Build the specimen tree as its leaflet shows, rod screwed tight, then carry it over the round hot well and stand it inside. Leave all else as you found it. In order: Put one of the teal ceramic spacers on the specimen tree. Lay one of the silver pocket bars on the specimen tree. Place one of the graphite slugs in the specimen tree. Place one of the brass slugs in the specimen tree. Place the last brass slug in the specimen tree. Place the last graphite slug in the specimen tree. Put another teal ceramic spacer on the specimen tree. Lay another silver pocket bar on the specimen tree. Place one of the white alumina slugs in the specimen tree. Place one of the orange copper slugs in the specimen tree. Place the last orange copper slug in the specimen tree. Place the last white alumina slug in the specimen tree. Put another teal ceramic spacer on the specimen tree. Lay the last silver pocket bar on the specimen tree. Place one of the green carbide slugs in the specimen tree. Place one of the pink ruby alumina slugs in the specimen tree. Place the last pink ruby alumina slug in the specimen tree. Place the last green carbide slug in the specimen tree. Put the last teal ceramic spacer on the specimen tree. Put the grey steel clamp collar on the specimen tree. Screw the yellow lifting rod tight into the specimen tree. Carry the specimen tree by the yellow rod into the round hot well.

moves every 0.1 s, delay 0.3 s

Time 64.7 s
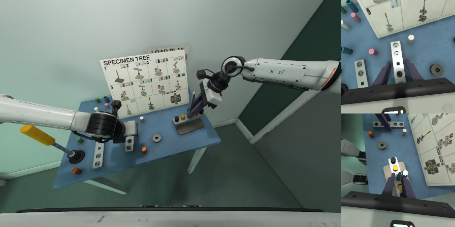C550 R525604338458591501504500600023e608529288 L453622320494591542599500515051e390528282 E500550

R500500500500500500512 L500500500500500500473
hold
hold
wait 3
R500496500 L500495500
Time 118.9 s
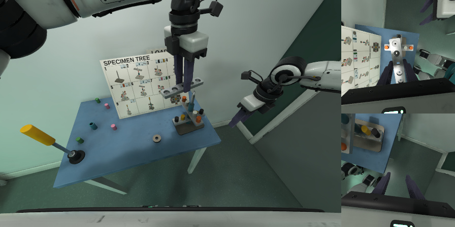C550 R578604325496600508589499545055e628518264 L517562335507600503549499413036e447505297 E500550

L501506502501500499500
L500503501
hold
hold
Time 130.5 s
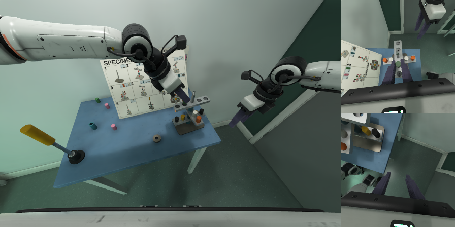C550 R578604325496600508589500545055e628518264 L519577335551583524543500410019e414513294 E500550

L499503499
L498502499
L499502500498500503500
L501504500497500507500
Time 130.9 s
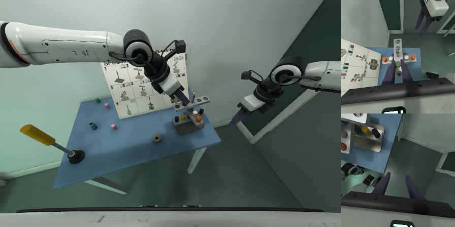C550 R578604325496600508589500545055e628518264 L518580335551583524543499410019e414515294 E500550

L501505500497500507500
L501505500498500504500
L500503501
L500502501
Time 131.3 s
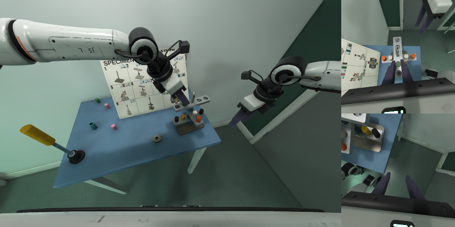C550 R578604325496600508589500545055e628518264 L518581335545587521543499410019e417514295 E500550

hold
hold
hold
L500501500500500500517
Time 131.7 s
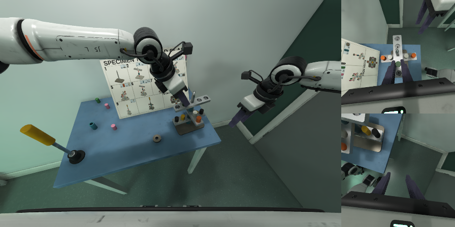C550 R578604325496600508589500545055e628518264 L519582335543588520543499410019e419514296 E500550

hold
hold
hold
hold
L500499500
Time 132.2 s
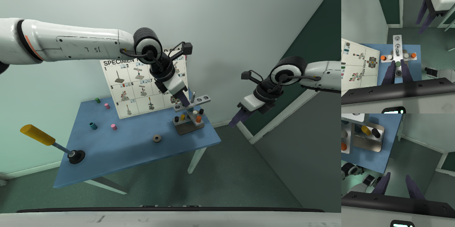C550 R578604325496600508589500545055e628518264 L519582335544588520543499410022e419514296 E500550

L500495500
L500487500
L496485500
L489488500
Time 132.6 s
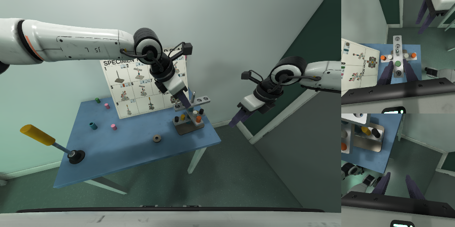C550 R578604325496600508589500545055e628518264 L518582335543588520543499410036e419514296 E500550

L476497498499500501500
L460505497499500502500
L449513497499500503500e463504483
L445518497498500504500
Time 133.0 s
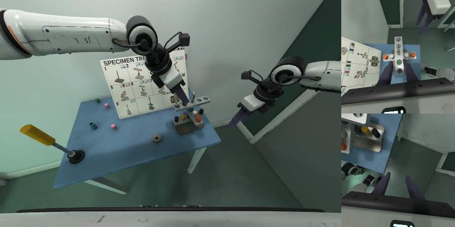C550 R578604325496600508589500545055e628518264 L515577335543588520543499410036e417512295 E500550

L444520497498499504500
L444523497498499504500
L444524496498500505500
L444524496497500505500e473509477
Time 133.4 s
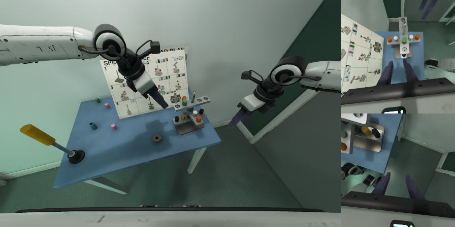C550 R578604325496600508589500545055e628518264 L492583334539590518544499410036e402514288 E500550

L445524496497499505500
L445523496498499505500
L444523495498500505500
L444523496498500506500
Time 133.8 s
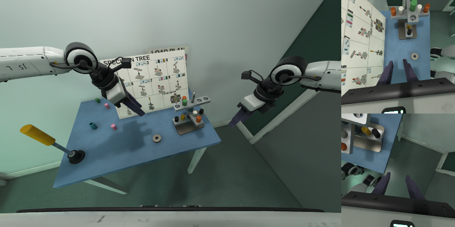C550 R578604325496600508589500545055e628519264 L467594332533593516544499410036e387520277 E500550

L449523497498500505500
L457522497498500504500e491506486
L469519498e494504490
L484514499e497503495
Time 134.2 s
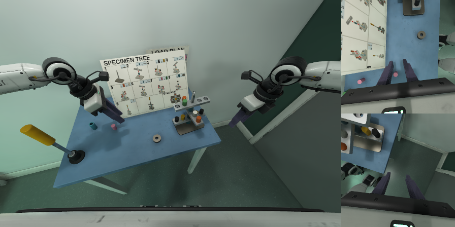C550 R578604325496600508589500545055e628518264 L442604330526596513545500411036e377525266 E500550

L494510499
L499505501500500501500
hold
hold
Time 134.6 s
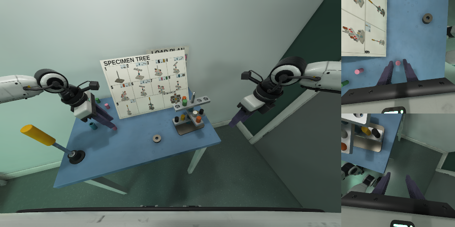C550 R578605325496600508589500545055e628519264 L431612329524596512545500411036e374528261 E500550

hold
L500509500
L500517500
L500517500
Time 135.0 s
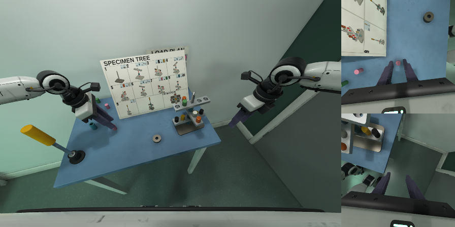C550 R578605325496600508589500545055e628519264 L431613330523597512545500411036e374528262 E500550

L500511500
L500506500
L500503501
hold
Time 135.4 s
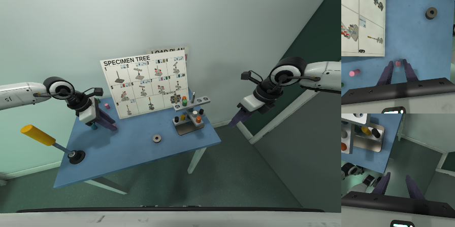C550 R578605325496600508589500545055e628519264 L431619330523597511545500410036e375530263 E500550

hold
hold
L500500500500500500477
hold
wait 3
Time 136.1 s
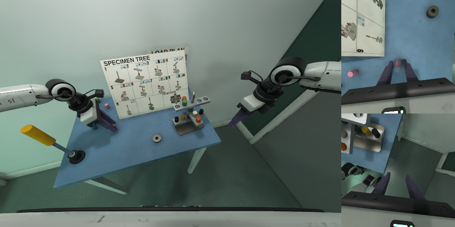C550 R578605325496600508589500545055e628519264 L431620330523597512545500410036e375531263 E500550

hold
L500496500
L501488500500500500493
L507482500500500500504
L516478500500500499500
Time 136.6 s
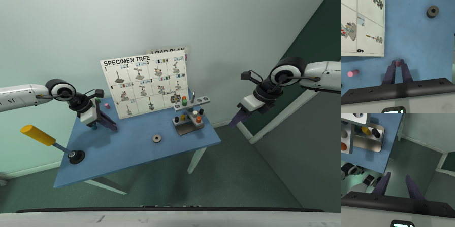C550 R578605325496600508589500545055e628519264 L431620330523597512545500411018e375531263 E500550

L528476501501500497500
L541474502502500496500
L548473502502500496500e513488518
L550472502501499496500e516484520
